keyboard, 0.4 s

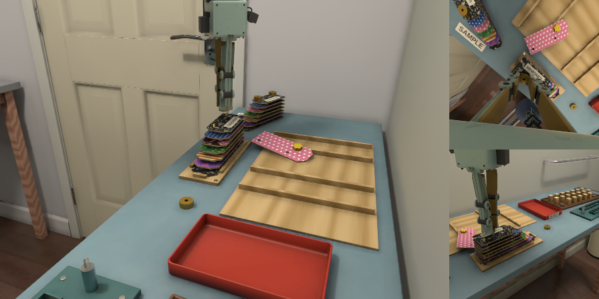R 1 248 879, 1 100 0, 24 0 -97, 26. Camera 1302, 0 41 91, 100 -1 0

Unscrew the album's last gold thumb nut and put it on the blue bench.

> a21 r2 s92 e16 x9
